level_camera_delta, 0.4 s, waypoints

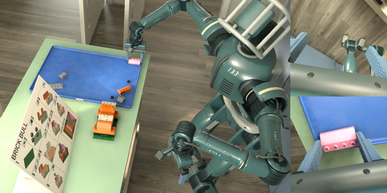R 40 1305 1473, 0 100 1, -100 0 9, 63. L 196 1115 683, 0 100 0, -29 0 96, 110. Base. Camera 1335, 6 74 68, 100 -8 0

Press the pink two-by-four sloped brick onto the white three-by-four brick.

R499471499500502500490 B500500500
